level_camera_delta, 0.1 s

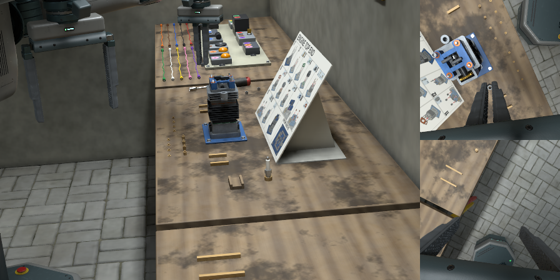R -268 385 1200, 0 100 0, -91 0 -41, 128. L -51 521 2022, -1 100 0, -97 -1 26, 9. Base. Camera 734, -2 36 93, 100 6 0

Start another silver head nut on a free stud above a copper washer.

R500500500500500500500 L521498452500461499491 B500500500
